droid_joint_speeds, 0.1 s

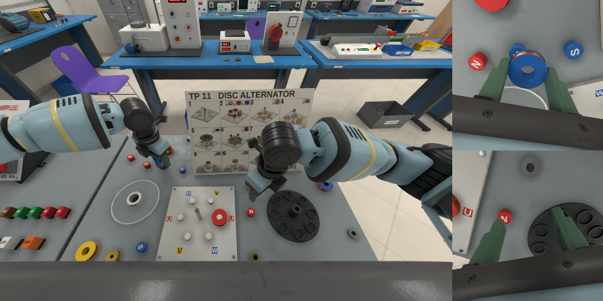R joints 98 33 -81 121 76 -97 48, 394 -106 81, 0 0 -100, 62 -79 0, 62. L joints 113 44 -100 98 86 -79 25, 521 237 60, 1 1 -100, -50 -87 -1, 47. Torso joints 415. Base. Head 0 50. Camera 187 0 517, 64 0 -77, 0 -100 0

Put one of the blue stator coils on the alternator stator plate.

[0.05, 0.60, 0.06, -0.16, 0.09, 0.13, -1.07, 0.44, 0.04, -0.13, -0.02, 0.71, -0.12, -0.06, 0.85, 0.66, -0.003, 0.000, 0.000, 0.00, 0.00, 0.00]
